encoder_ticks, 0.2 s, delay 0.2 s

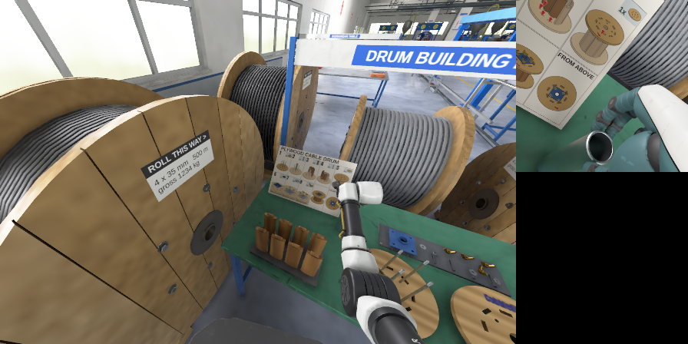R joints 40 2 60 -9 -65 19, 653 -284 951, 0 0 -100, 95 -31 0, 29, tips 15 25 124, 24 69 125, 6 68 125, -10 40 62, -21 39 56. Torso joints 450. Base. Head 12 39. Camera 77 14 1564, 76 16 -63, 21 -98 0
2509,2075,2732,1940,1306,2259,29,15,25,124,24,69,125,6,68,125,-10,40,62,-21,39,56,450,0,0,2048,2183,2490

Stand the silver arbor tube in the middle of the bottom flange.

2509,2076,2738,1941,1300,2258,14,17,47,117,22,57,122,6,57,121,-10,41,57,-21,40,53,450,0,0,2048,2183,2490
